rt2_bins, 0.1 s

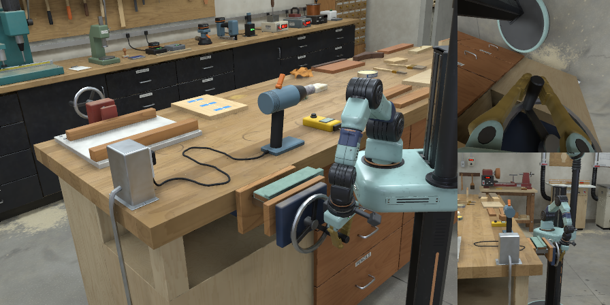R 201 188 767, -5 -27 -96, 69 69 -23, 9. Camera 369 1187 1425, 10 -92 -37, -99 -8 -7

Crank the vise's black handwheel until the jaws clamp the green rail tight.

0 138 138 124 128 128 128 222
